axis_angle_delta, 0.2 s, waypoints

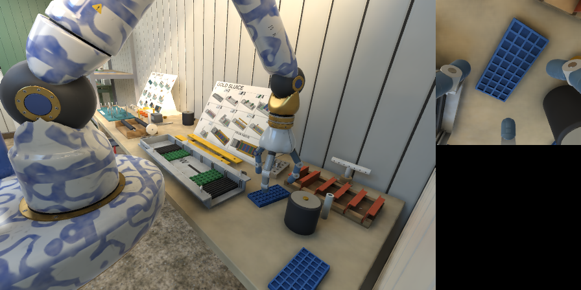R 477 -134 65, 0 0 -100, -16 -99 0, 87, tips 0 -52 147, 45 25 146, -45 26 146. Base. Camera 60 -398 348, 59 71 -38, 78 -63 4

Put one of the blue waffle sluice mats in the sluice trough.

position: 0.3 -1.1 -1.3; rotation: -0.73 -0.62 -0.28 0.6; gripper: 8.8; thumb: 0.0 0.0 0.0; index: 0.0 0.0 0.0; middle: 0.0 0.0 0.0
base: 0.0 0.0 0.0
